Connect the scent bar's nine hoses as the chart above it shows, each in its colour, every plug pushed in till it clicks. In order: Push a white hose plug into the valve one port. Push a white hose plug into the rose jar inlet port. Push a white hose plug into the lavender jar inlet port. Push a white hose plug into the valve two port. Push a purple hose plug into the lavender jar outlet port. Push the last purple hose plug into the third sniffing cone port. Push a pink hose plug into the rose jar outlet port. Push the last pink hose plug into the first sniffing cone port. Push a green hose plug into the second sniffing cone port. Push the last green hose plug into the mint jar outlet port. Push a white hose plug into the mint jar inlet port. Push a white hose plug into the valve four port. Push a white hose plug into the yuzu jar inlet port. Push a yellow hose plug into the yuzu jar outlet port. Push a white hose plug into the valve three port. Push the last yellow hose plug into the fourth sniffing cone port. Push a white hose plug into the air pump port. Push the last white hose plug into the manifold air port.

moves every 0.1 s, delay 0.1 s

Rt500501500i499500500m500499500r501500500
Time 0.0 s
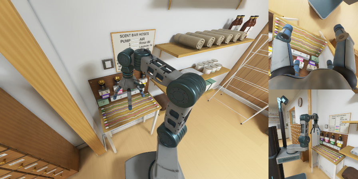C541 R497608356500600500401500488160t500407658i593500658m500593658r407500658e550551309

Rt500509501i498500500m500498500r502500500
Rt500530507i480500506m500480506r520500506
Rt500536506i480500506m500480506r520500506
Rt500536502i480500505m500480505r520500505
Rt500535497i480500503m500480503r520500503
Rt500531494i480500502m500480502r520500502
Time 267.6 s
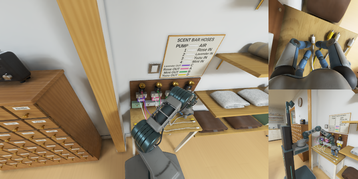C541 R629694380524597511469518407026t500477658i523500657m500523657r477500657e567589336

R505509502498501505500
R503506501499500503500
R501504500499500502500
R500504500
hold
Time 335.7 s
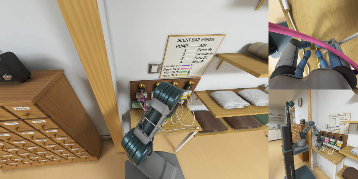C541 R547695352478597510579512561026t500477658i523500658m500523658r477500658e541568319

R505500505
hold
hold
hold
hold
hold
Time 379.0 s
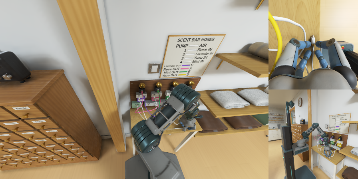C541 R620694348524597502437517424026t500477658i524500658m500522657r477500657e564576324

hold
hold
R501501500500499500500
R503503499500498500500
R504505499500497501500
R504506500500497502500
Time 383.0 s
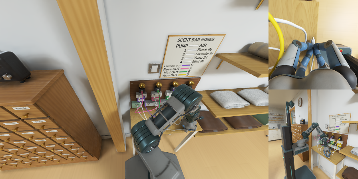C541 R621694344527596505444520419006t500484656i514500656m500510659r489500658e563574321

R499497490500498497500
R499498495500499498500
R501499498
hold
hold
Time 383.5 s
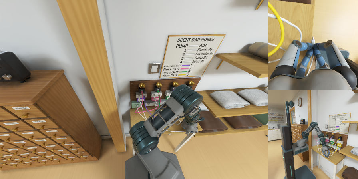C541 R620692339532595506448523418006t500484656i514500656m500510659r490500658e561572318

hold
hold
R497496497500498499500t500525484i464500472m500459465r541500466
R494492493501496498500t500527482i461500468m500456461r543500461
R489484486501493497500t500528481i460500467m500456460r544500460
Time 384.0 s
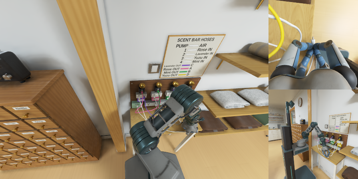C542 R620692339532595506449523417006t500484656i514500656m500510658r490500658e560571317

R484476480501490496500
R478469476502487495500
R475465477502484495500
R472463482502482496500
R470462487501481497500
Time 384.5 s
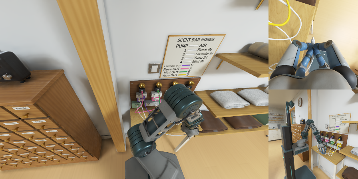C541 R611678329538591516469529410006t500484656i514500656m500510658r490500658e546560304

R470462492501481498500
R470463495501481500500
R468464499500481500500
R466465503500481500500
R463468508500480501500
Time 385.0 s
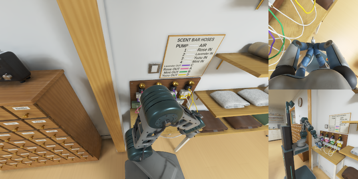C541 R595658325533589530502531405006t500485656i514500656m500510658r490500658e521552291

R462472512500480502500e463498492
R461474515499481502500
R459475518499481501500
R458474518499480501500
R458474519499480502500
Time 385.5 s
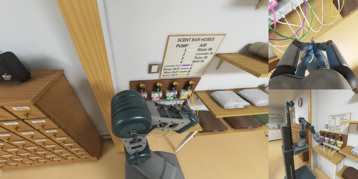C542 R574643331521590539534531411006t500485656i514500656m500510658r491500658e501551283

R460475522499481502500
R462477524499481501500
R466481529499483501500
R471487535499485501500
R478494543500487501500
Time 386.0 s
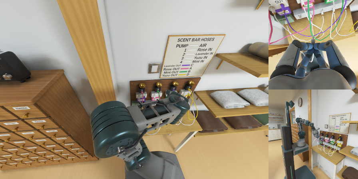C541 R553630343506591542561529427006t500485656i514500656m500510658r491500657e495552276

R483500548500489501500
R487505550501491501500
R489510547501492500500
R492517537501494500500
R495524526502496500500
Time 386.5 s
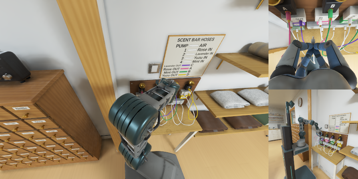C541 R543631367498591541574529440006t500485656i514500656m500510659r491500657e507551283

R497532516
R499537508
R500540505
R501540504
R500537504
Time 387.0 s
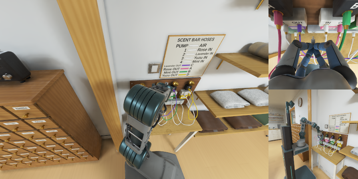C541 R542648375496591542577530443006t500485656i514500656m500510659r491500657e515552294

R501534503501501499500
R501531503
R500530502500501499500e509511515
R501528503500501498500
R500527502
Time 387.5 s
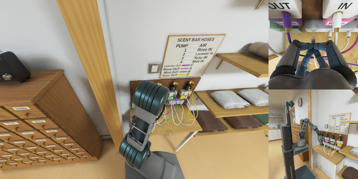C542 R542666377497590543576530443006t500485656i514500656m500510658r491500657e520556304

R501524503500501498500
R501520502
R499514501
R500509500
hold
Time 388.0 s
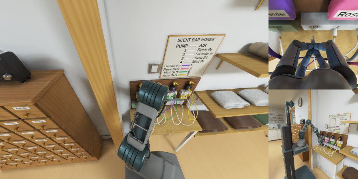C541 R542677378500590543576528442006t500485656i514500656m500510658r491500657e524561312

R500501500499500500500
hold
hold
hold
R500500501499500499500
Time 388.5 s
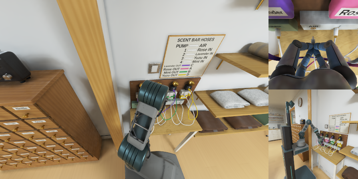C541 R542678378500591542576527441006t500485656i514500656m500510658r491500657e524561312

R500499504497500499500
R500497508494500499500
R500495510492500499500
R500495512492500499500
R500497511493500499500
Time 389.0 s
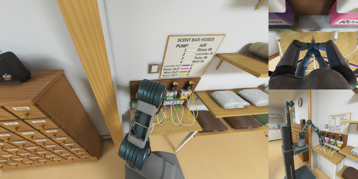C541 R542677381501594533577520439006t500485656i514500656m500510658r491500657e523561315

R500498509496500500500
R499499507
R499499506
R500500505501500500500
R500500503
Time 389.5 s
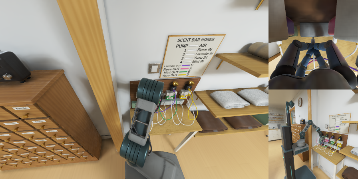C541 R542676385501596528577517438006t500485656i514500656m500510658r491500657e523563319

R500499503502500500500
hold
hold
R500499504
R500499506
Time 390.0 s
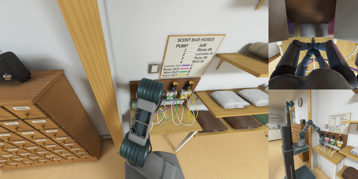C541 R542676386501596529577518438006t500485656i514500656m500510659r491500657e523563319

R499499509
R499499511
R499499513
R499499514
R499499514
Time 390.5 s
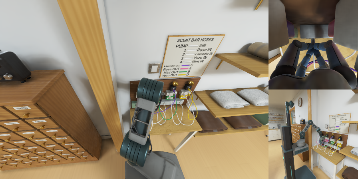C541 R541676387501596528576517438006t500485656i514500656m500510659r491500657e523563321

hold
hold
R500499511
R500498509
R500498507
R500497505
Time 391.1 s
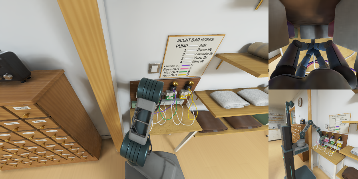C541 R541676387501596528576517438006t500485656i514500656m500510659r491500657e523563321

hold
R500497506
R500498509
R500498512
R499498514
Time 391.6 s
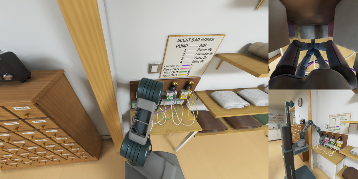C541 R541676387501596528576517438006t500485656i514500656m500510659r492500657e523563321

R499498514
hold
hold
R500499508
R500500504
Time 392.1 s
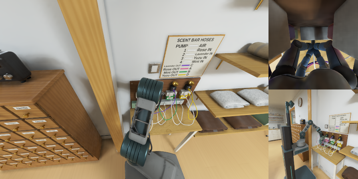C541 R541676388502596528576517438006t500485656i514500656m500510659r492500657e522563321

R501500500
R501501497501499500500
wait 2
Rt500527482r541500463
Rt500520487i469500477m500467472r531500474
Rt500505497i490500493m500491491r507500492
Rt500494501i506500500m500510498r488500499
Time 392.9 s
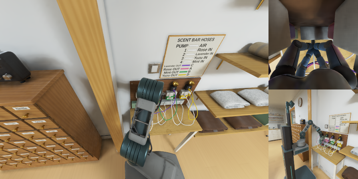C542 R541676387502595530577518439006t500485656i514500656m500510659r491500657e523563320

Rt500492502i509500501m500513499r486500501
Rt500491502i510500502m500513500r485500502
Rt500496501i506500502m500507501r491500502
Ri502500501m500502501r497500501
R500500499m500499501
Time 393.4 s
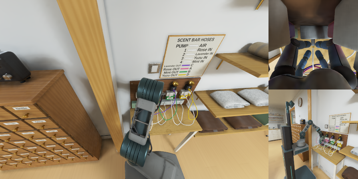C541 R542676387502595530577518439028t500476657i523500657m500524657r476500657e523563320

R500499498i499500500r501500500
R500498497
R501495493r501500500
R501492489r501500500
R501489482r501500500
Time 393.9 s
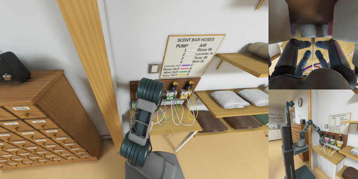C542 R542675385501595530577518439027t500477657i523500658m500523658r476500658e522562318

R502486476r501500500
R502480474
R502474476500500501500t500501500
R502465481501500501500
R502457487501499501500
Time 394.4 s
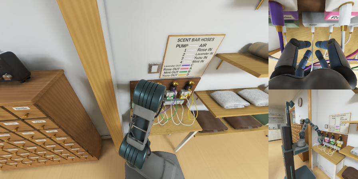C541 R542665374501595530577519439027t500477657i523500658m500523658r478500657e519556305

R501451492501499502500r499500500
R502448495501500502500
R502448493501500502500
R502450489
R503455482500499501500
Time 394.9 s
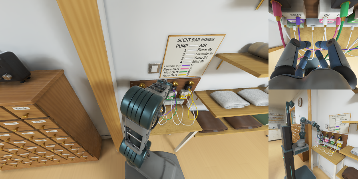C541 R543640369499594533577522440026t500477657i523500658m500523658r477500657e511551289

R503459476
R504464467499500501500
R504468462e482502485
R504473464498500500500e485501491
R503477469497500500500
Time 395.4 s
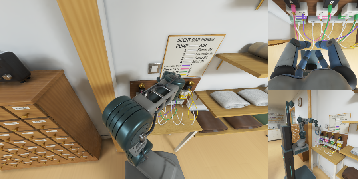C542 R545619354498594534577523440026t500477657i523500658m500523658r477500658e501552279

R503485480
R503491488
R501495494
R501499498
hold
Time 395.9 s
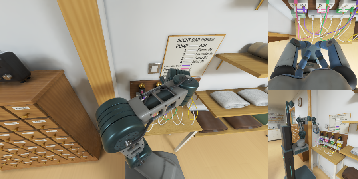C541 R546611344498595531577521440026t500477657i523500658m500523658r477500658e497552278

hold
hold
hold
hold
hold
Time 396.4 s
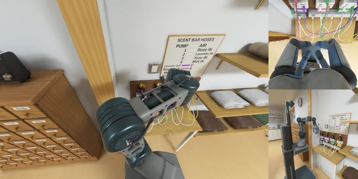C541 R546612344498595531577521440026t500477657i523500658m500523658r477500658e497552279

hold
hold
hold
hold
hold
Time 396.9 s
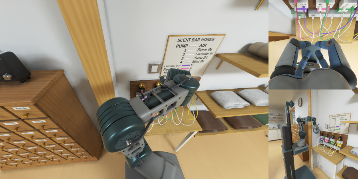C541 R546612344498595531577521440026t500477657i523500658m500523658r477500658e498552279

done
